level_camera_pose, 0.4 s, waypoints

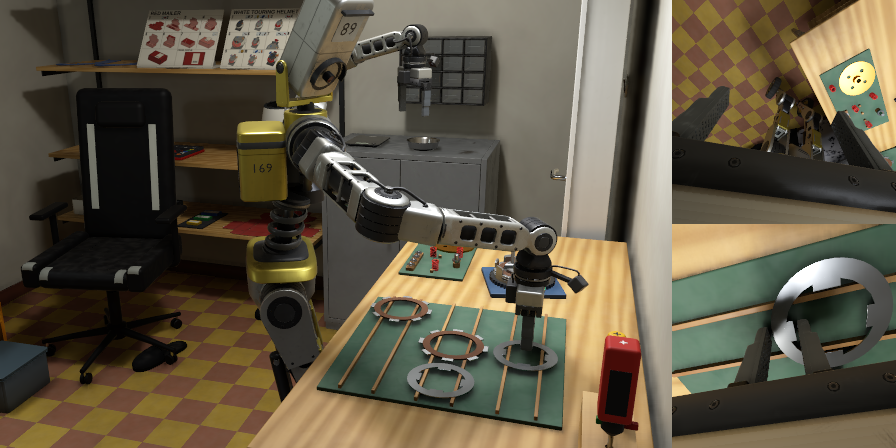R 358 613 1191, 0 100 1, -32 1 -95, 29. L 222 289 2011, 0 100 0, 46 0 -89, 110. Base. Camera 640, 0 30 95, 100 1 0
R589653548500600501468501405029 L555572753500600500546500411110 B500500500

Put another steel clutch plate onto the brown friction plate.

R589653548500600501468501405010
